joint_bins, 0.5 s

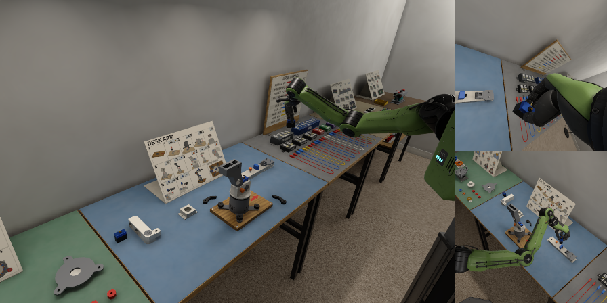R joints 38 52 74 -108 44, 450 -634 345, -27 -7 -96, 15 -99 3, 15, tips 15 31 125, 23 60 126, 6 61 125, -10 43 55. Torso joints 831. Base. Camera 650 697 826, 7 -88 -46, -99 -11 6

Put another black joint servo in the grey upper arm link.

129 127 128 128 128 0 127 127 128 128 128 128 128 128 128 128 128 128 128 125 128 148
